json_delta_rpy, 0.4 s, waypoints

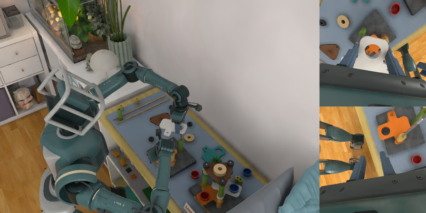R 376 -31 222, -14 48 -87, 96 28 0, 34. L 516 103 260, -1 0 -100, -53 -85 0, 62. Base. Camera 250 -1042 1480, 11 73 -68, 98 -18 -3

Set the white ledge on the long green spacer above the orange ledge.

{"right": {"position": {"x": 0.1, "y": 0.3, "z": -0.1}, "rotation": {"roll": 0.0, "pitch": 0.1, "yaw": 0.0}}, "left": {"position": {"x": 17.0, "y": -26.3, "z": -10.2}, "rotation": {"roll": -0.2, "pitch": -0.4, "yaw": -4.6}, "grip": 0.51}, "base": {"forward": 0.1, "left": -0.1, "turn_left": 0.0}}
